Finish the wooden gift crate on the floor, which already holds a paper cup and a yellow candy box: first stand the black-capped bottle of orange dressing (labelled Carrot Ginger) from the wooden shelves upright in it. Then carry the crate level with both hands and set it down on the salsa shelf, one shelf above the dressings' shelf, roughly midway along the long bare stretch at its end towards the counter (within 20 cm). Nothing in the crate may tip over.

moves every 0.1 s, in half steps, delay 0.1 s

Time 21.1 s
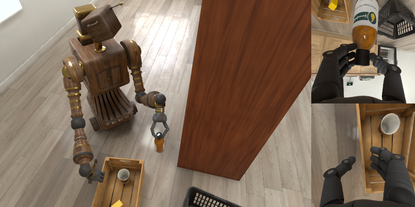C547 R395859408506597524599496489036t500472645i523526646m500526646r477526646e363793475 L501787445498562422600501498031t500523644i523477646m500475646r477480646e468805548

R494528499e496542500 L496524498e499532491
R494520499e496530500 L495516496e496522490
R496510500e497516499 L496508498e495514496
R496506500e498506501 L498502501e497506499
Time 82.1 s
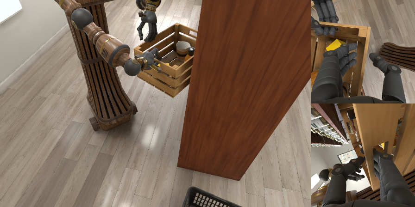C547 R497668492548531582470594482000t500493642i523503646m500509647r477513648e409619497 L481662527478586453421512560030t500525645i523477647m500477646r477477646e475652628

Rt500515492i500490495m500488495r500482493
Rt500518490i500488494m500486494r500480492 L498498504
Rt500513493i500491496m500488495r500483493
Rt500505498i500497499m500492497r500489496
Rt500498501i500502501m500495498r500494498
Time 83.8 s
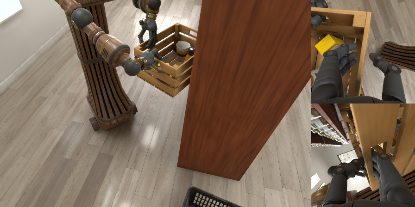C547 R497668492548531582470594482000t500496641i523501646m500509647r477511648e409619497 L481674528478586453421512559030t500525645i523477647m500477646r477477646e469652632

Lt500499500i500501500
Rt500507496i500494497m500493497r500487495 Lt500495500i500506500m500504500r500504500
Rt500516491i500489495m500488495r500482493
Rt500518489i500488494m500487494r500481492 Lt500495500i500506500m500504500
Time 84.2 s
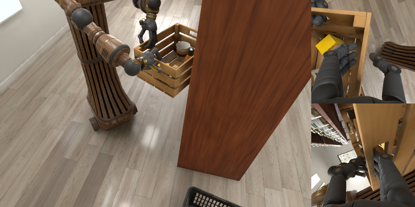C547 R497668492548531582470594482000t500493642i523503646m500509647r477513648e409619497 L481674528478586453421512559029t500524645i523478647m500477646r477477646e469652632

Rt500512493i500491496m500489495r500484494 Lt500495500i500506499m500504500r500504500
Rt500504498i500497499m500492497r500489496 Lt500495500i500506500m500504500r500504500
Rt500497502i500502502m500495499r500494499 Lt500495500i500505500m500504500r500504500
Rt500493503i500504502m500498499r500496499 Lt500495500i500505500m500504500r500504500
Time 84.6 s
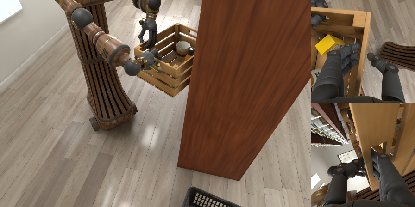C547 R497668492548531582470594482000t500499639i523497644m500509647r477508646e409619497 L481674528478586453420512559018t500518645i523485646m500482646r477482646e469652632

Rm500498500r500495499 Lt500495500i500505500m500504500r500504500
Lt500495500i500505500m500504500r500504500
Rt500502499i500496498m500496498r500489496 Lt500501500i500505500m500504500r500504500
Rt500511495i500492496m500490496r500484494 Lt500501500i500501500m500504501r500504501
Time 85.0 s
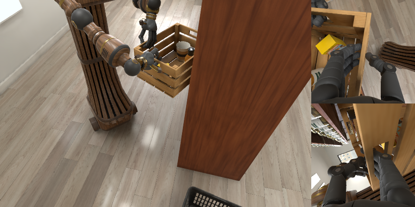C547 R497668492548531582470594482000t500493642i523503646m500509648r477513649e409619497 L481674528478586453420512559009t500514645i523490647m500487646r477487646e469652632

Rt500518490i500488494m500486494r500480492 Li500500499m500504500r500504500
Lm500505500r500505500
Rt500508496i500494498m500490496r500486495 Lm500506500r500506500
Rt500500499i500500501m500494498r500492497 Lt500493498i500504499m500503499r500503499
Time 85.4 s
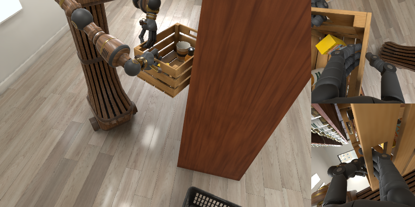C547 R497668492548531582470594482000t500499639i523497643m500509647r477508647e409619497 L481674528478586453420512559007t500515645i523490647m500490647r477490647e469652632

Rt500494503i500504502m500497499r500495499 Lt500485493i500509497m500507496r500506496
Rt500493503m500498500r500496499 Lt500477488i500513495m500511494r500510494
Rm500498499 Lt500477488m500512494r500512494
Rt500497501i500499500 L499492503i500512495
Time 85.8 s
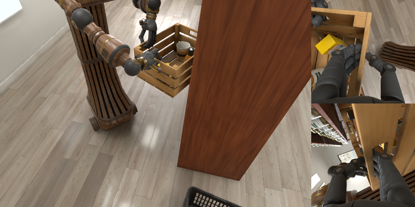C547 R497668492548531582470594482000t500494642i523503646m500509648r477512648e409619497 L481674528478586453421512559004t500513644i523492646m500491647r477491646e469652632

Rt500507497i500494498m500493497r500487496 L499486503t500479489
Rt500516492i500490496m500488495r500482493 L499484503
Rt500519489i500489494m500487494r500482492 Li500513495
Rt500513493i500493496m500489495r500486494
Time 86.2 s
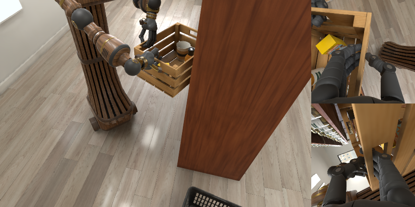C547 R498668492548531582470594482000t500495641i523500645m500508647r477509648e409619497 L481673528478586453420512559003t500512644i523492646m500491647r477491646e470652632

Rt500505497i500499500m500492497r500493497
R497498502500500500500t500497501i500505503m500495499r500498500
Rt500493503i500507504m500497500r500500501
Rt500494502m500498499r500499500
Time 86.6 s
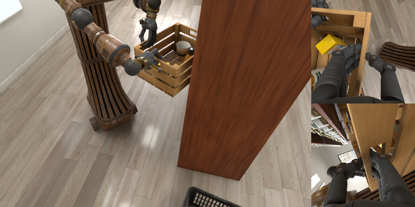C547 R498668492548531582470594482000t500498641i523496644m500510648r477505646e409619497 L481673528478586453420512559003t500512644i523492647m500491647r477491646e470652632

Rm500498499
Ri500501500
R498498501500500500500
Rt500500501m500498500
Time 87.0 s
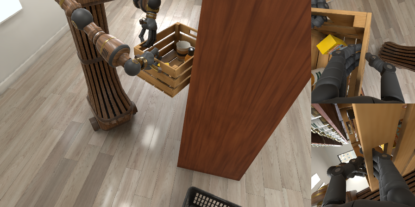C547 R497668492548531582470594482000t500492643i523501646m500508647r477509647e409619497 L481673528478586453420512559003t500512644i523492647m500491647r477491646e470652632

Rt500501500m500498499
Rm500498499
Rt500501500i500501500
R500498500497500499500t500496501i500507501m500504500r500501499
R500498500496500498500t500488502i500514501m500510500r500509499
R498498501497500495500t500483502i500515501m500513500r500512500
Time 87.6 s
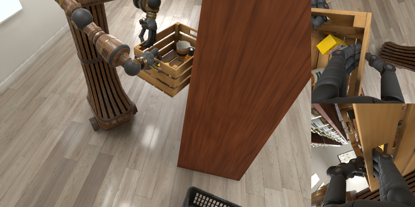C547 R498668492548531582471594481000t500491643i523504646m500509647r477509647e409619497 L481673528478586453420512559003t500512644i523492647m500491647r477491646e470652632

Rt500486502i500514500m500512500r500513500 Li500513493
R498500501499500498500i500511500r500508500
R496500498t500496500
R488500488500502500500i500508501
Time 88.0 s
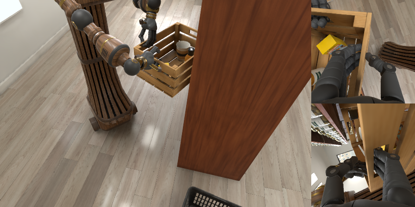C547 R497667492549531582473594480027t500476645i523517646m500521647r477522647e409621498 L481673528478586453420512559003t500512644i523492646m500491647r477491646e470652632

R476502477500506500500i500508501
R469502469500508500500i500508501
R464502464500510500500
R461498463500512500500i500502500
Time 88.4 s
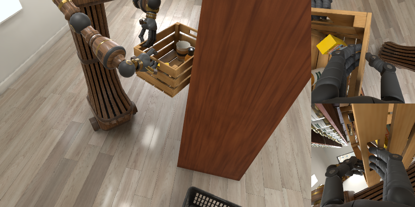C547 R492668485553531579472594481029t500476645i523525647m500522647r477522647e403627499 L481673528478586453420512559003t500512644i523492646m500491647r477491646e470652632

R457498468500514500500i500498500 L500492504
R451498478500518500500 L502492511502504499500
R444500485500522500500 L503492520503506498500
R437498489500528500500 L507492531503508498500
